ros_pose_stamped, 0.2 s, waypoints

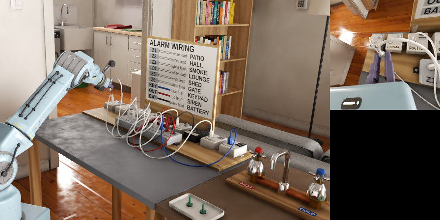R 852 -19 946, 87 -14 -48, -22 -97 -11, 11. Base. Camera -759 -726 1344, 93 25 -28, 27 -96 4
pose: {position: {x: 0.8516, y: -0.0190, z: 0.9455}, orientation: {x: 0.851, y: -0.121, z: 0.511, w: 0.010}}
gripper: {position: 0.0109}
base: {forward: 0.0000, left: 0.0000, turn_left: 0.000}

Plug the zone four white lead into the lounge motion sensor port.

pose: {position: {x: 0.8780, y: -0.0295, z: 0.9449}, orientation: {x: 0.840, y: -0.078, z: 0.535, w: 0.045}}
gripper: {position: 0.0000}
